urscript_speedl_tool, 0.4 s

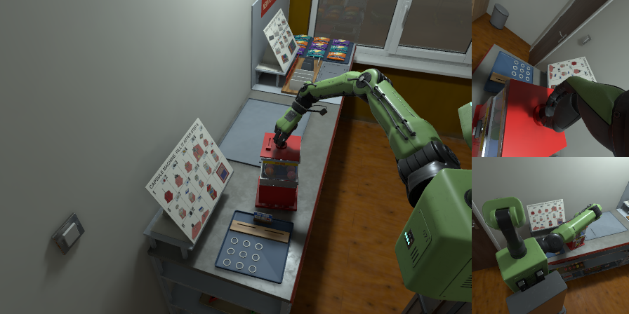R 172 875 1062, -17 97 18, -72 0 -69, 23, tips 17 31 124, 22 71 125, 7 66 128, -10 41 57. Base. Camera 1210, -1 67 74, 100 2 0

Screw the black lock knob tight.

speedl(in_tool([-0.005, 0.000, -0.003, 0.05, 0.18, 0.30]), a=5)
rq_move(234)
set_thumb([0.000, 0.000, 0.000])
set_index([0.000, 0.000, 0.000])
set_middle([0.000, -0.004, -0.001])
set_ring([0.000, 0.002, -0.002])
set_base([0.000, 0.000, 0.000])
